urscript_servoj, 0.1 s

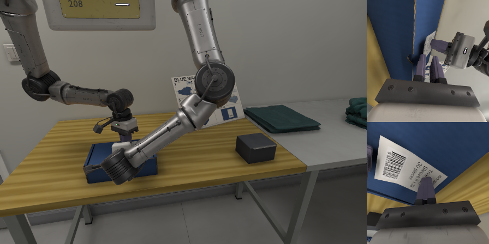R joints -24 12 -63 109 -16 -88 -72, 36 12 87, -1 1 -100, -70 -71 0, 0. L joints 39 11 -107 75 112 -82 -31, 140 13 101, -94 -1 -34, -34 0 94, 13. Torso joints 588. Base. Camera 775 89 480, -90 19 -40, 21 98 -1
servoj([-0.4241, 0.2017, -1.1043, 1.9084, -0.2760, -1.5350, -1.2609]) # right
rq_move(255) # right
servoj([0.6793, 0.1999, -1.8751, 1.3091, 1.9523, -1.4279, -0.5362]) # left
rq_move(219) # left
set_torso([0.588])
set_base([0.000, 0.000, 0.0000])

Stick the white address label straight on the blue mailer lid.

servoj([-0.4215, 0.1989, -1.1070, 1.9342, -0.2889, -1.5682, -1.2665]) # right
rq_move(244) # right
servoj([0.7250, 0.2146, -1.8759, 1.3140, 1.9891, -1.4532, -0.5507]) # left
rq_move(111) # left
set_torso([0.587])
set_base([0.000, 0.000, -0.0003])
